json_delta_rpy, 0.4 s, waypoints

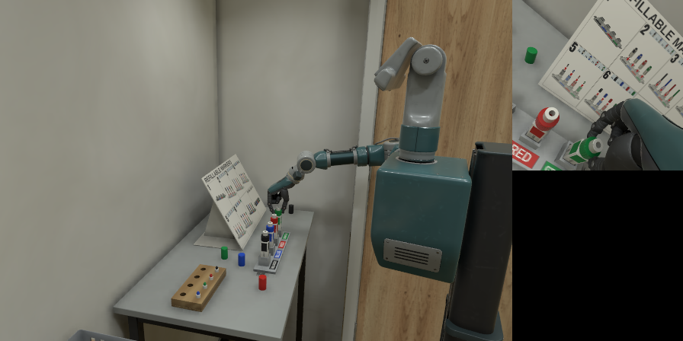R 541 -367 113, -2 -1 -100, 97 25 -2, 8, tips 8 29 124, 24 60 126, 7 45 70, -10 41 62, -22 41 56. Base. Camera 1 799 617, 46 -85 -26, -88 -48 1

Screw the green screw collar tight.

{"arm": {"position": {"x": -0.9, "y": 0.5, "z": -0.3}, "rotation": {"roll": 0.4, "pitch": 0.0, "yaw": 0.0}, "grip": 0.00, "thumb": {"thumb_x": 12.9, "thumb_y": 16.0, "thumb_z": -6.0}, "index": {"index_x": -6.0, "index_y": -15.0, "index_z": -6.0}, "middle": {"middle_x": 0.0, "middle_y": -0.1, "middle_z": -0.9}, "ring": {"ring_x": -0.1, "ring_y": 0.0, "ring_z": -0.7}, "little": {"little_x": 0.7, "little_y": 0.1, "little_z": -0.8}}, "base": {"forward": -0.1, "left": 0.0, "turn_left": 0.0}}
